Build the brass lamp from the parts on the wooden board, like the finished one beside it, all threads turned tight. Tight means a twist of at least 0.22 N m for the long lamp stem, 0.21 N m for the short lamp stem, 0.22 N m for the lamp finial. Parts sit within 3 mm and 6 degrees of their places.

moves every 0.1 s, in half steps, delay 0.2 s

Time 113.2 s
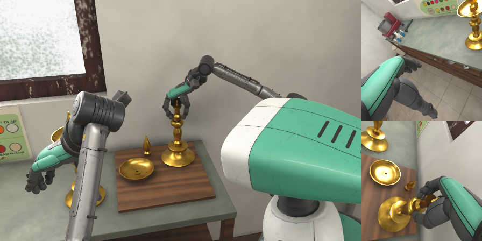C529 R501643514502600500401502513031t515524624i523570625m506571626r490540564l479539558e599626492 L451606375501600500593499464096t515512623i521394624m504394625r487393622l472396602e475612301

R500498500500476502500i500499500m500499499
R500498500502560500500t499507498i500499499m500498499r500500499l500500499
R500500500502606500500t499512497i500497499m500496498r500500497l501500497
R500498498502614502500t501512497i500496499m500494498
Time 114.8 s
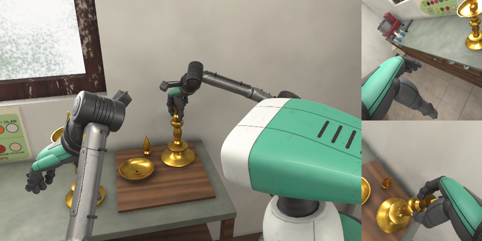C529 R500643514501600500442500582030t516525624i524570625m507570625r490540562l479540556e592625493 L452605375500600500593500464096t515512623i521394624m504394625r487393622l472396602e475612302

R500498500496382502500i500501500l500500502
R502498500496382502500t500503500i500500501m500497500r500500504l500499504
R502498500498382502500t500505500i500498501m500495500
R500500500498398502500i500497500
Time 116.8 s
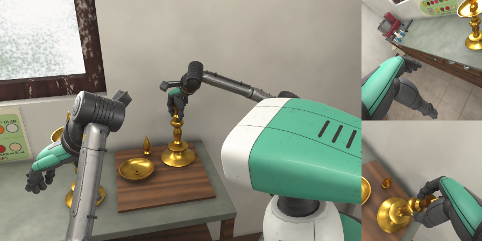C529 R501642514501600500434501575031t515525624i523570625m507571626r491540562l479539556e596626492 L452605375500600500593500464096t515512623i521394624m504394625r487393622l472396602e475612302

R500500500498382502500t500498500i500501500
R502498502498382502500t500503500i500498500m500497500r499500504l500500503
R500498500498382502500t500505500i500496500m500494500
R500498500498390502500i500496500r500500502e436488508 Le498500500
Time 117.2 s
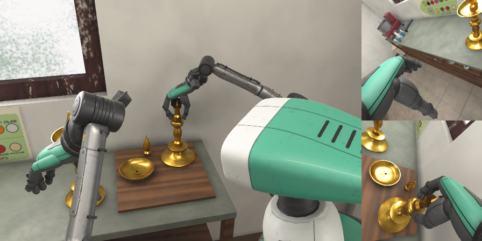C529 R501643514501600500401501513033t515523624i523571625m507571626r491540564l478539557e599626492 L451606375501600500593499464096t515512623i521394624m504394625r487393622l472396602e475612302

R500498498498428502500t500501499i500501500m500499499
Rt500507498i500499499m500498498r500500499l501500499
Rt500514497i499496499m499495498r500500497l501500497
R500498500t500513497
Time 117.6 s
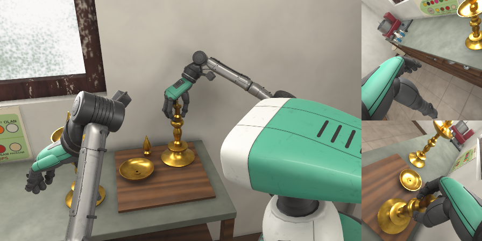C529 R501643514500600500412500452027t516525624i523568625m507567625r490540566l478539559e589625493 L451606376501600500593499464096t515512623i521394624m504394625r487393622l472396602e475612302

R498498500500508500500t499505499i500500501m500497499r500500497l501500497
R498498500502546500500t499505499i500499500m500496499r500500497
R498498500502588498500t499508498r500500497l500500498
R500498500502612500500t500510498i500498499m500496499r500500497l500500498
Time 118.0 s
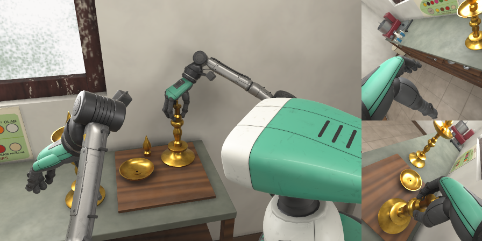C529 R501643515501600500407501463025t516527624i523567625m506567625r490540562l479539555e591625493 L451606376501600500593499464096t515512623i521394624m504394625r487393622l472396602e475612302

R500498500502616500500t501511497i500497499m500495498r500500497l500500498
R498498500502616500500t501512497r500501497l500501498
R498498500502616500500t501512497i499496499m500493498
R498498500502616502500l500501499
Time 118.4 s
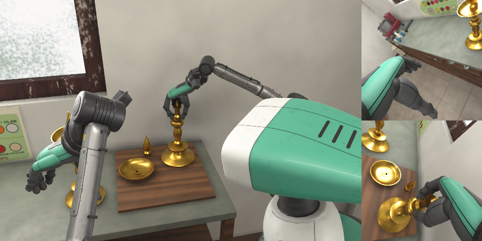C529 R500643514501600500409501541024t515528624i524566625m506567625r490540558l479540553e599626492 L451606375501600500593499464096t515512623i521394624m504394625r487393622l472396602e475612302

R498498502502618500500t501511497i499495499r500501499e441486509 Le498500500
R500496502502618500500t500504499i500498499m500498499r499500500
R500496502502604498500t500499500i500501500m500501500r500499501l500499501
R500498500500526498500t500499500i500502500m500502500
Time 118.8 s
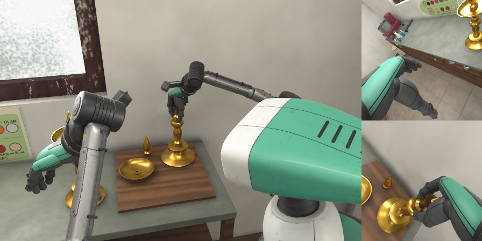C529 R500643514500600500458500591024t515528624i523566625m507567625r490541557l478541552e593625493 L451606375500600500593500464096t515512623i521394624m504394625r487393622l472396602e475612302

R502498500498442498500t501499500i500503500m500502500
R506500499498394500500t500498500i500503500m500502500
R504500500498384500500t500498500m500502500
R502500500498382500500
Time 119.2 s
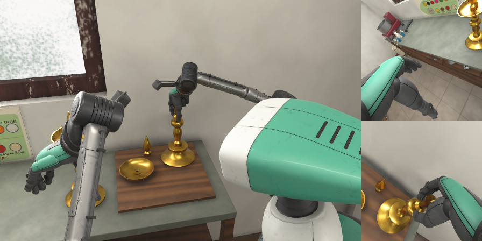C529 R500642514500600500451500587030t516525624i523569625m507570625r491540558l478540553e593625493 L451605375501600500593500464096t515512623i521394624m504394625r487393622l472396602e475612302

R500500500498382500500t500498500r500500501l501500501
R500500500498382502500i500501501r500500503
R502500500498382502500t499503500i500500501m500497500r500501508l500499507
R502500500496384502500t500505500i500496500m500495500
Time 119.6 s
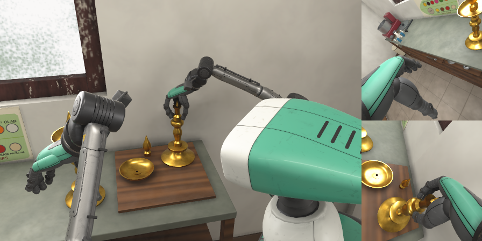C529 R500642514501600500406501533032t515523624i523570625m507571625r491540559l479540553e599626492 L451606375501600500593499464096t515512623i521394624m504394625r487393622l472396602e475612302

R500498500496398502500t500502500i500497500m500498500e443488509
R498500500498474500500t500504499m499498499r499500500l500501500
R500498500502558500500t500510497i500497499m499497498r499500497l501501498
R502500500502606500500t500516496i499494498m499494498r500500497l501501497
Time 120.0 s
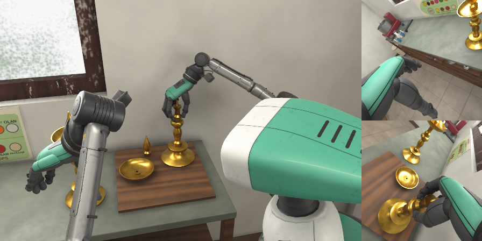C529 R500642514501600500408500461028t516525625i523568625m507568625r490541566l478539560e592626493 L451605376500600500593500464096t515512623i521394624m504394625r487393622l472396602e475612302

R500498498502616502500m500494498r500500497
R498498498502618500500i499493499m500492498r500500497l501500498
R498498500502618500500t502513497r500500497l500500498
R498498500502616500500r500500497l500500498
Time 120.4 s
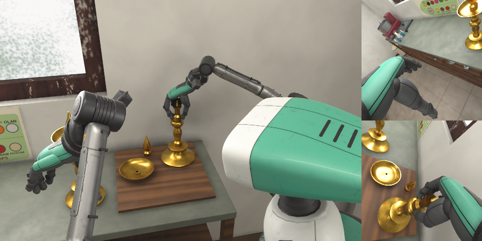C529 R501643514501600500405501531024t515528624i523567625m506568625r490540563l479540556e600626492 L451605375500600500593500464096t515512623i521394624m504394625r487393622l472396602e475612301

R498498500502616500500t502510497i500495498m500494498e439488509 Le498500500
R498498500502618500500t500504499i500499499m500498499r500500501l501500500
R500496500502604500500t500499500i500501500m500501500l500500501
R500496500500526498500i499502500m500502500
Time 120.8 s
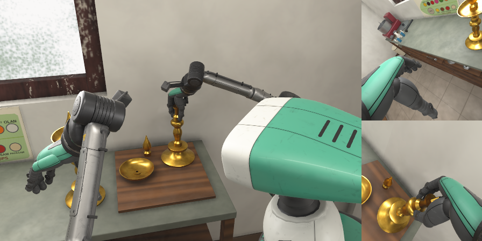C529 R500643515500600500468500595024t515527624i524566625m506567625r490540560l479540554e589624493 L451606375500600500593500464096t515512623i521394624m504394625r487393622l472396602e475612302

R502498500498442498500t501499500i500503500m500502500l500500501
R504500500498394498500t500498500i500503500m500502500
R504500500498384500500t499498500i500503501
R502500500498382500500
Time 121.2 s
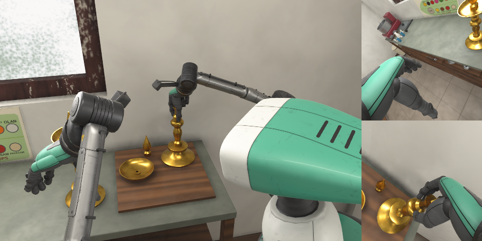C529 R500643514500600500460500592029t516525624i523569625m506569625r490540561l478540555e588624493 L451606375501600500593499464096t515512623i521394624m504394625r487393622l472396602e475612302

R500500500498382500500t500498500i500501500m500501500r500500502l500500501
R500500500498382502500l500500502
R502500500496382502500t500503500i500496500m500497500r500500504l501499504
R502498500496382502500t500505500i500495500m500495500
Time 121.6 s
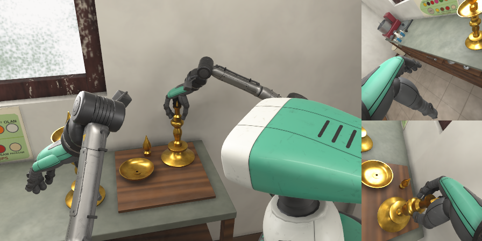C529 R500643514502600500403502523033t515523624i523571625m506571625r490540563l478540557e599626492 L451606375501600500593499464096t515512623i521394624m504394625r487393622l472396602e475612302

R500498500496398502500i500495500m500495500e442488507 Le498500500
R498500500498474502500t500503499i500499499m500499499
R500498500502560500500t500509498i500497499m500497499r500500498l500500498
R502500498502606500500t500515496i499495498m500495498r500500497
